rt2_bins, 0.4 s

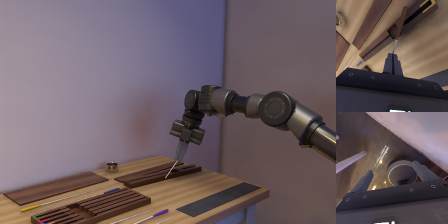R 532 61 32, 0 0 -100, 0 -100 0, 110. L 548 775 88, 6 29 -95, -19 -93 -30, 2. Camera -728 793 462, 99 2 -17, 2 -100 1

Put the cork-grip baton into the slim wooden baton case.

0 128 128 128 128 128 128 0 141 129 123 136 126 71 254
